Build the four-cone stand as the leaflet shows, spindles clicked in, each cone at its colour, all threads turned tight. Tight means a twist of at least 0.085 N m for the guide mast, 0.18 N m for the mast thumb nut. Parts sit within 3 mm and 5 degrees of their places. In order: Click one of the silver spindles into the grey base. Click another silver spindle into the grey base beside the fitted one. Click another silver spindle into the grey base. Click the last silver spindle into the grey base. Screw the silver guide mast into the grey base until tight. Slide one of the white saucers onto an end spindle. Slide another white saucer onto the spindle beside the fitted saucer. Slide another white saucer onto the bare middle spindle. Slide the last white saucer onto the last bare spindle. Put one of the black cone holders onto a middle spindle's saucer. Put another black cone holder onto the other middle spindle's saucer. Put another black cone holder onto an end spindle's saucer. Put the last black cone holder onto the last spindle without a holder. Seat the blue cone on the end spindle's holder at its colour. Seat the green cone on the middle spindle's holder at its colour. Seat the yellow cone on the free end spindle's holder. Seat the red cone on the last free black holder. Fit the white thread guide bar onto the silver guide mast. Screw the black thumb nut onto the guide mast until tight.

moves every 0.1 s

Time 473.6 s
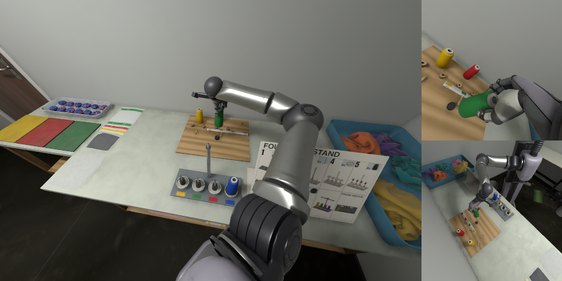C549 R509604388500600501544499590034t512515605i520561605m505561605r491536547e560561320 E455549

R459472449499509500500
R460474448499510500500e478476504
R460477446499510500500
R462480444499510500500
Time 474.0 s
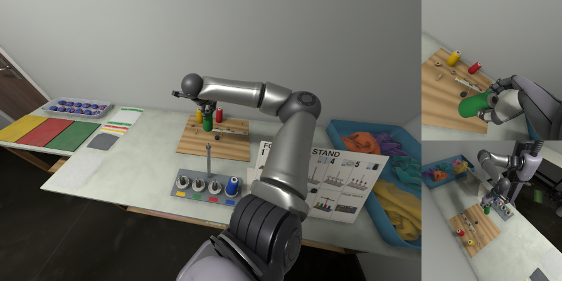C549 R495595370500600501554499584034t512515605i520561605m505561605r491536547e553552321 E455549

R463484442499510500500e470468499
R465488439499511500500e466461494
R469494437499512499500e465460490
R475502435499513499500e466463488
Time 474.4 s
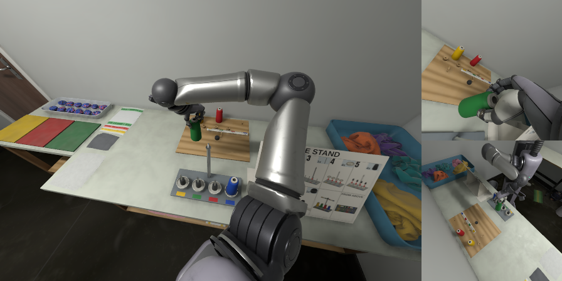C549 R483591350500600501564499577034t512515605i520561605m505561605r491536547e543540320 E455549

R483512435499513500500e469469487
R491522436498512500500
R501531440498509500500
R511540448498506500500
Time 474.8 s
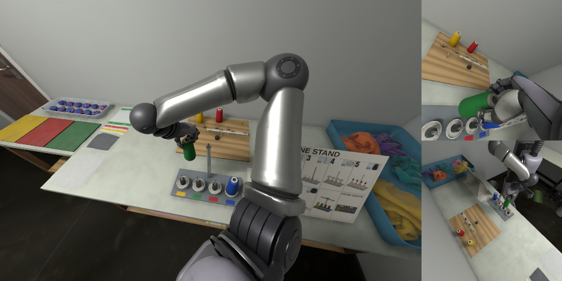C549 R480597329500600501574499567034t512515605i520561605m505561605r491536547e534532317 E455549

R518541460499504500500
R520536473499502500500
R515524484
R508513492
